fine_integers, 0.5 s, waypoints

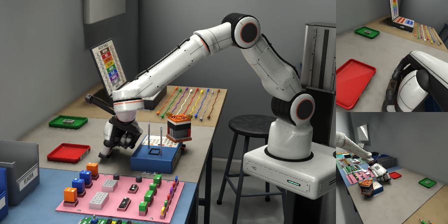R 597 -355 826, 21 -31 -93, -82 -57 0, 20, tips 24 37 155, 24 93 156, 9 64 89, -14 61 80, -31 60 72. Base. Camera 1483 868 1434, -66 -69 -29, -73 69 1
59687,-35471,82593,25913,-13455,5013,2029,2425,3708,15460,2443,9301,15626,898,6432,8905,-1430,6106,7954,-3144,5967,7208,0,0,0

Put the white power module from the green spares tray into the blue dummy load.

58803,-38641,87221,26974,-11847,5164,2421,2325,3408,15460,2343,9801,15626,899,6230,10332,-1415,5747,9052,-3031,5608,8073,0,5,-1
